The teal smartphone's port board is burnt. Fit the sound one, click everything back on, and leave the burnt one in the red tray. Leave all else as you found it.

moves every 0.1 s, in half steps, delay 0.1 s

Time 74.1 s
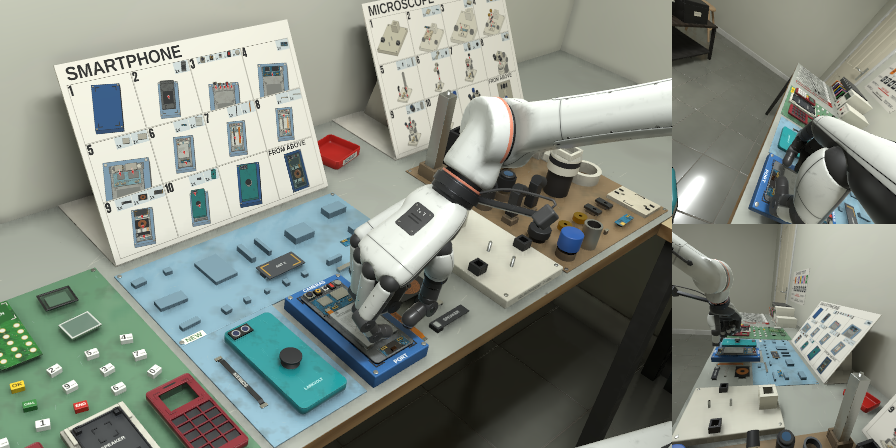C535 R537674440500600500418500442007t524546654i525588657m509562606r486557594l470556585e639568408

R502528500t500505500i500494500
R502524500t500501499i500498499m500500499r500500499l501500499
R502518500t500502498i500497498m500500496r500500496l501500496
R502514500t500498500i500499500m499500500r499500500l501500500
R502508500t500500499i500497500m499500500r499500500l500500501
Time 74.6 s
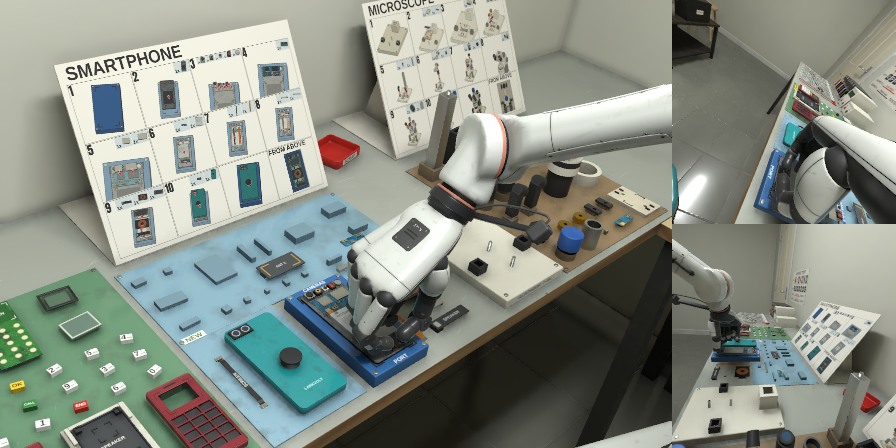C535 R537680440500600500419500441000t524552654i526582656m509562604r486557593l470556583e636568410

R502504500t500500501i500500501m500500502r500500502
Rt500502500i500498499
R502500500t500501501i500501500
Rt500502500i500497500
Rt500504500i501495500
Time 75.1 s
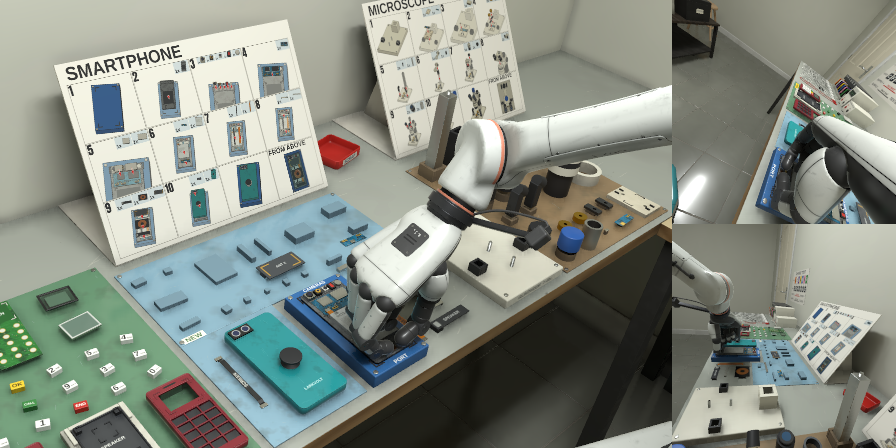C535 R537682440500600500419500441000t524552654i526581656m509562605r486557594l470556584e635568410

Rt500504500m499500501
Rt500504500i501495500
Rt500500499i500499499
R502498500t500502498i500497498m500500496r500500497l500500498
R502494500r500500496l501500496
R502488500t500503499m501500495r500500496
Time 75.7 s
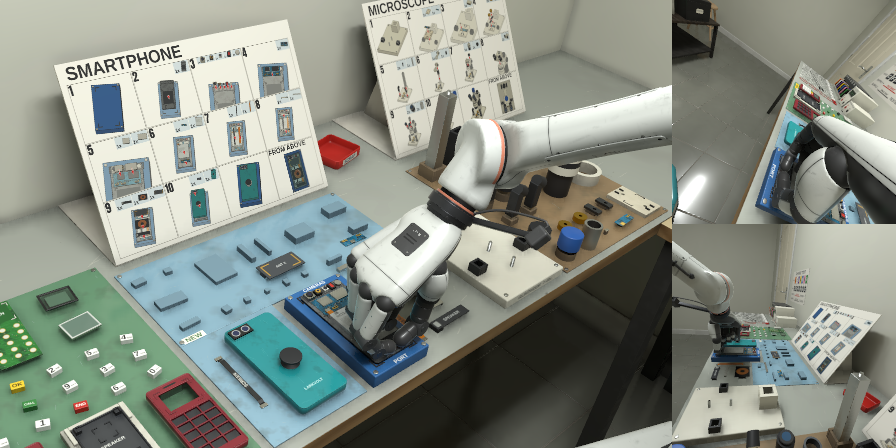C535 R537682440500600500419500441000t524554654i526578657m508561605r486557593l470556584e635568410

R502486500i500497499m501500495r500500496l501501496
R502484500r500500496
R502480502500502500500m500501496r500501497l500501498
R504480518502508500500r499502498
R504484536504516500500m499500499
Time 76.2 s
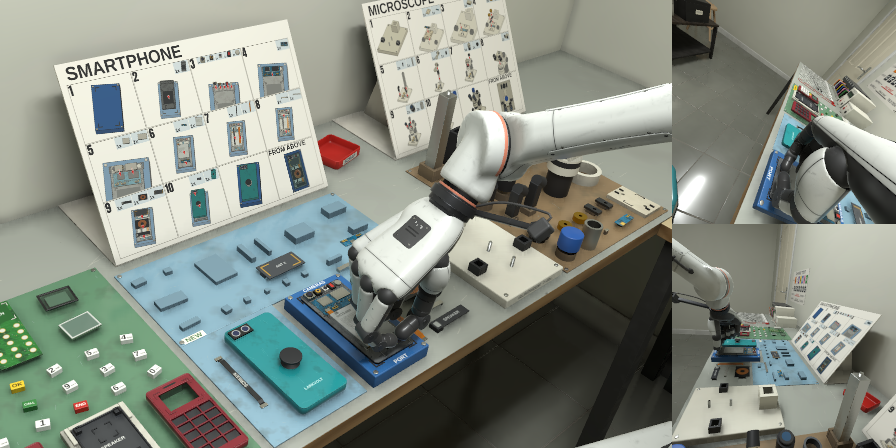C535 R537678440500600500419500442000t524554655i526577657m510562597r486557587l470557578e637568409

R504486558504524500500
R506488576506528499500
R508488592506530499500
R508490598506532499500
R509490602508532499500t501503499
